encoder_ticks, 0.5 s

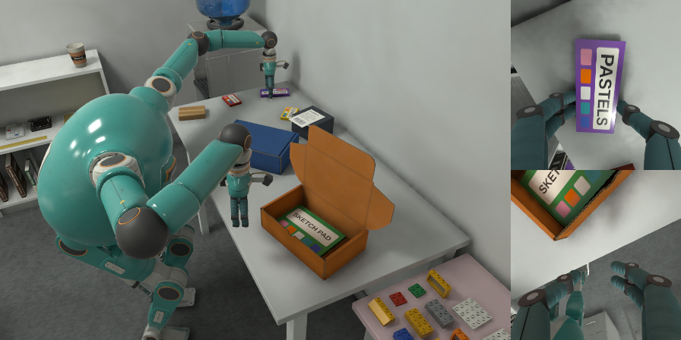R joints 130 94 -75 128 -67 94 -27, 403 -253 121, 0 0 -100, 1 -100 0, 42, tips 0 -30 146, 12 29 147, -12 29 146. L joints 99 103 -80 65 -72 82 -103, 482 642 16, 1 1 -100, 4 -100 -1, 53, tips 0 36 145, 12 -34 147, -12 -34 146. Torso joints 305. Base. Camera 487 -1005 855, -4 79 -62, 100 2 -4
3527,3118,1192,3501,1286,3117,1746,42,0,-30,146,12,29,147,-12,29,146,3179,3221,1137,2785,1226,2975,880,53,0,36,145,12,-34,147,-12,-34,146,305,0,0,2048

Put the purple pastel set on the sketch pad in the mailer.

3528,3118,1192,3501,1286,3117,1746,42,0,-30,145,12,29,146,-12,29,146,3288,3244,1243,2817,1147,3166,942,38,0,20,142,12,-21,145,-12,-22,144,305,0,0,2048
